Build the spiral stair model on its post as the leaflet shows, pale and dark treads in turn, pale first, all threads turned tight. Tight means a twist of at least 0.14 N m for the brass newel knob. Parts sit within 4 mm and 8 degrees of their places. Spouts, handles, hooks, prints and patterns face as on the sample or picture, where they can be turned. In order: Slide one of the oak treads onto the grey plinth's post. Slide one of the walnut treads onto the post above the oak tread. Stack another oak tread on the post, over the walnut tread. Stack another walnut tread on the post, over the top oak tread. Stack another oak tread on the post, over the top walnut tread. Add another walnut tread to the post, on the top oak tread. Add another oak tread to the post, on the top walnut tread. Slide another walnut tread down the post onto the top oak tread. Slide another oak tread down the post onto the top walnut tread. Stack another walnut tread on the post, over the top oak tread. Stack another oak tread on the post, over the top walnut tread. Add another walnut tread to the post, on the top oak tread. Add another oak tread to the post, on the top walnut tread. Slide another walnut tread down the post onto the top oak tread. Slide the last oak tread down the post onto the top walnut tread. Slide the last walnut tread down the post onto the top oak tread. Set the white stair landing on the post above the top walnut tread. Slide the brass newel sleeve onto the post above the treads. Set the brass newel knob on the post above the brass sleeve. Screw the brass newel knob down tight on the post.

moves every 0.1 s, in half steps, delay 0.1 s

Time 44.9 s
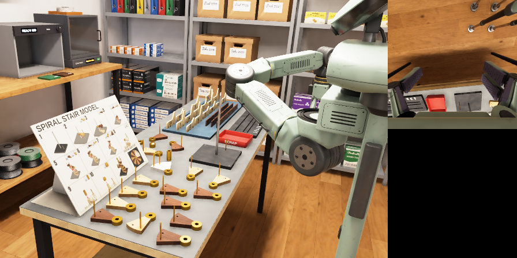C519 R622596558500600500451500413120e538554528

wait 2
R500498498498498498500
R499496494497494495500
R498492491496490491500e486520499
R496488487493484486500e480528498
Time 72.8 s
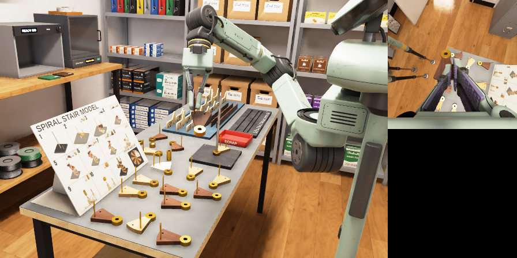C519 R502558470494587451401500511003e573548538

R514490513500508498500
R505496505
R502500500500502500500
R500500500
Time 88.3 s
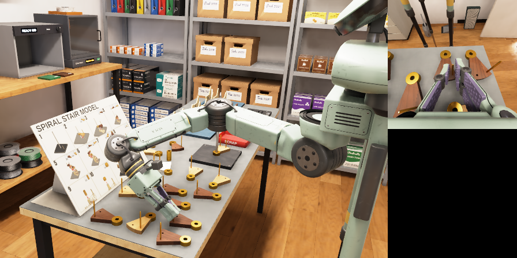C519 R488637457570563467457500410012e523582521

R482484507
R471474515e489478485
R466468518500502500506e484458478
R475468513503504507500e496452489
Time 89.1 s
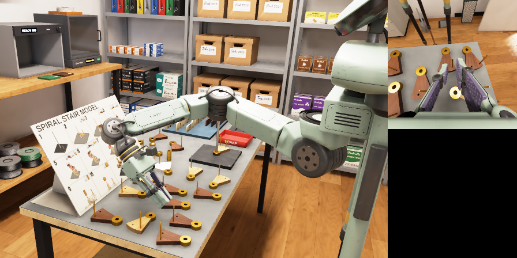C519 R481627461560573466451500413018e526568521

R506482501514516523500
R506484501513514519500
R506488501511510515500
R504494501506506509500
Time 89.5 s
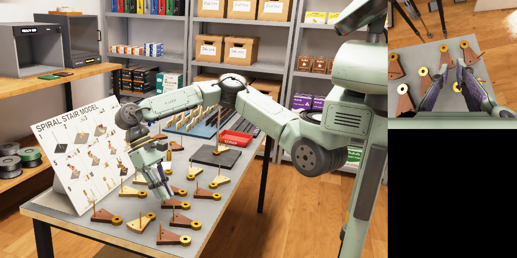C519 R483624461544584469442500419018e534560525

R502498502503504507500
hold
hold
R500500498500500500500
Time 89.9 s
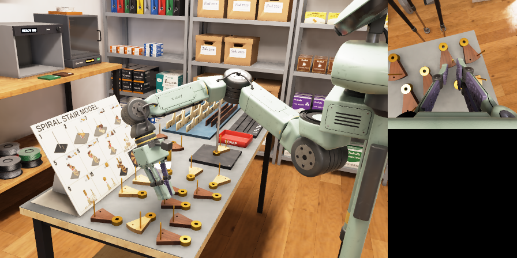C519 R483623461540587470440500420018e536558525

hold
hold
hold
R503510496
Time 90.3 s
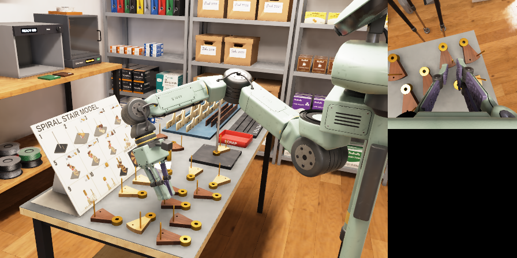C519 R483623461540587470440500420018e536558525

R509522494e502502502
R516538489e501506504
R521546486
R519544485
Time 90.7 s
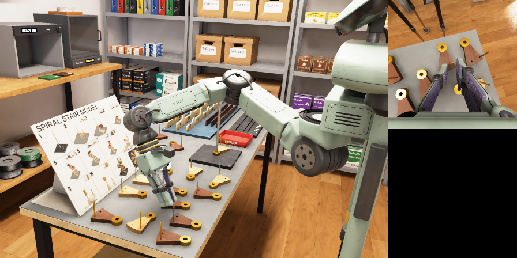C519 R486631459540587470440500420018e536560526

R515534489
R510524492
R507514495
R505508497
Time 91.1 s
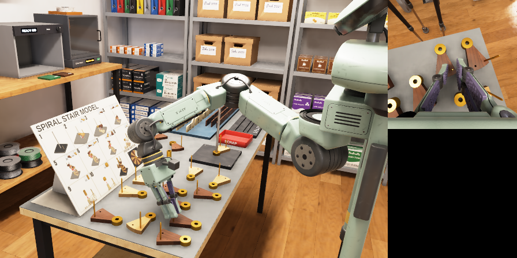C519 R489636457540587470440500420018e535563527

hold
R500500500
R500498500500500500482
hold
R500500500
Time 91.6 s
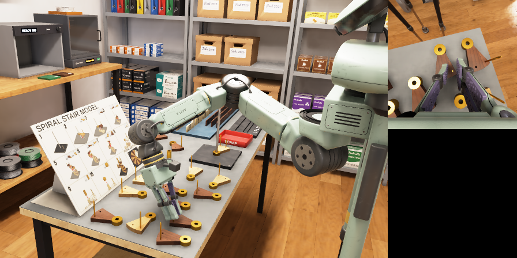C519 R489637456540587470440500420016e535563527

hold
hold
hold
hold
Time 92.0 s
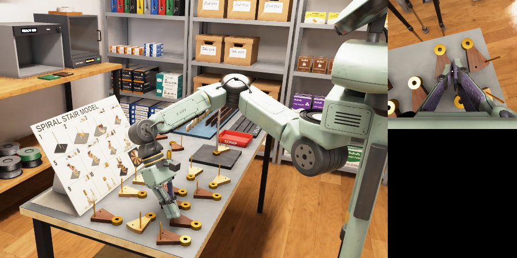C519 R489637456540587470440500420003e535563527

hold
R500486500
R500470500500502500500
R498448500500512500500
R496428499500522500500e525476507
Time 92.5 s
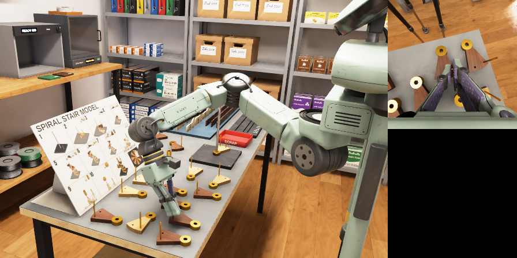C519 R489634456540587470439500421003e536561527

R494408499500530498500e532480513
R494398499500534498500e535494519
R494392501498538500500e536500522
R497390504498538500500e535494517
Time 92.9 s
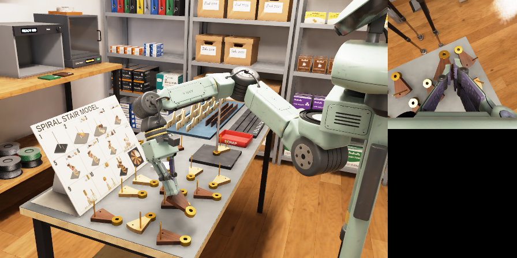C519 R488615456532587463424500435003e543557530

R503390507498538498500e534488513
R506394509500536498500e535486511
R511396515500536500500e534494513
R517396518498538500500e545482511
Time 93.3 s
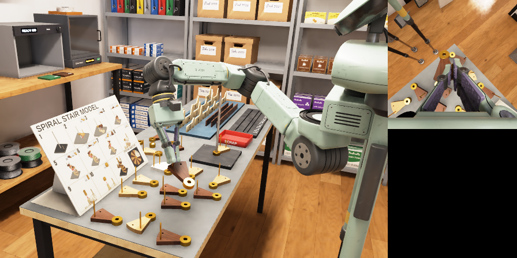C519 R488591458520587455409500459003e551555533

R526402522498538498500e549480510
R531408527500536498500e551484510
R538420532500536500500
R542430533498534500500e565486511
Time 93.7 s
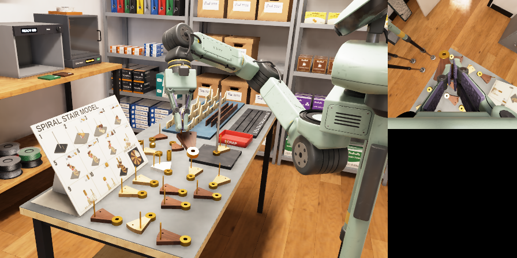C519 R494567463505587451401500490003e565549535

R543446531498530500500e550504514
R537464528500524498500e543506511
R526482522500516498500
R516490511500510498500
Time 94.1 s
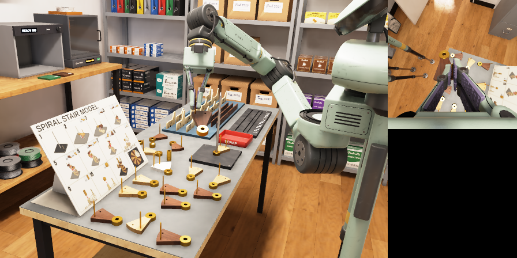C519 R503557470494587451401500511003e576550537

R507494505
hold
hold
hold
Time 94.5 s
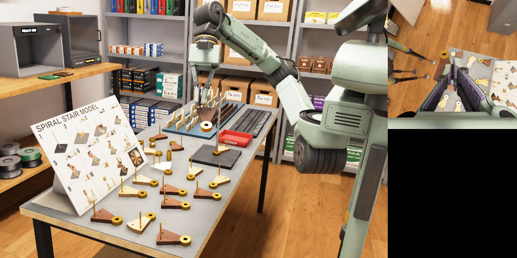C519 R504556471493587451401500514003e577549537

B500499500
B501496500
B503492500
B505488500
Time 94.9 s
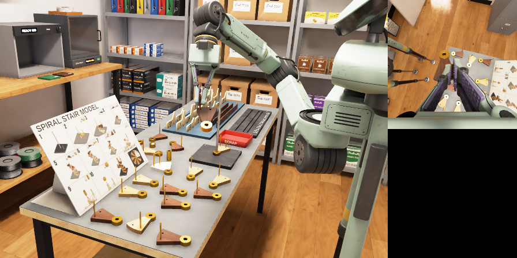C519 R505556472493587451401500514003e577549539

B507484500
B508480500
B509477500
B511473500
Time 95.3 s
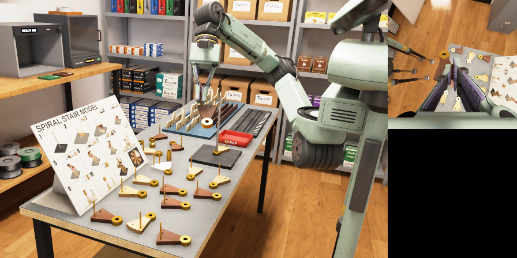C519 R505556480493587451401500514003e578549545

B513469499
B513467499
B514464500
B515461500
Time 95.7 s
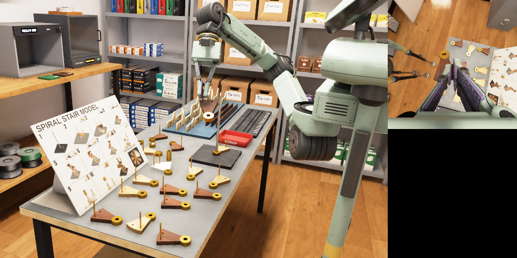C519 R508556497493587451401500514003e580549563

B517459500
B517458500
B517458500
B517457499
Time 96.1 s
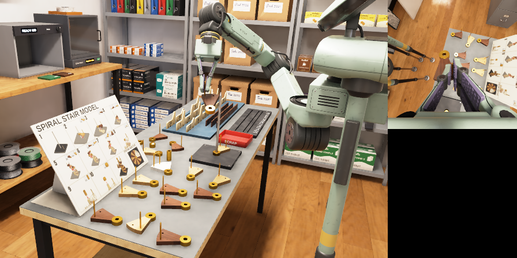C519 R510556516493587451401500514003e583549582

B518455499
B518456500
R500500500 B518456500
B518456500
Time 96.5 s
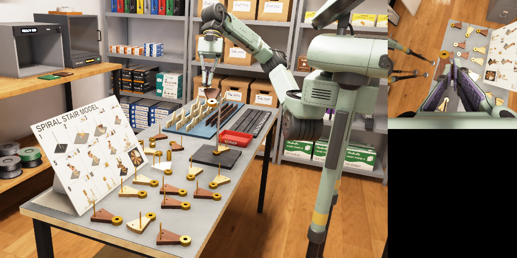C519 R512556537493587451401500514003e585549603

B516459500
B516461500
B515461499
B514463499
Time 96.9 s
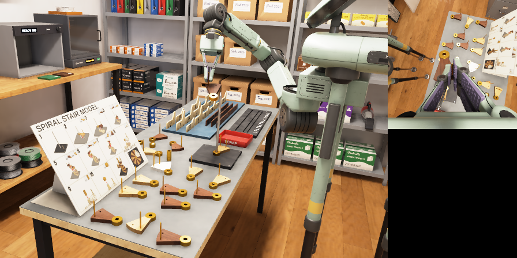C519 R515556556493587451401500515003e588549622

B513467500
B513470500
B511473500
B510476500
